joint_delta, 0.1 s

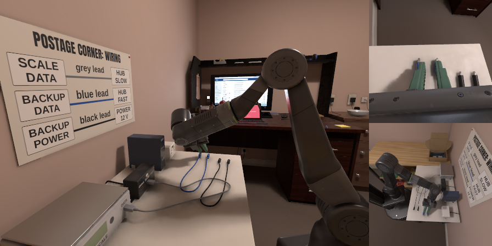R joints 28 33 84 -42 82 93, 380 -394 40, -49 -49 -72, -86 40 31, 18. Torso joints 180. Camera 551 382 334, -11 -97 -21, -99 12 -2

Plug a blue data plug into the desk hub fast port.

R501506501499495503500
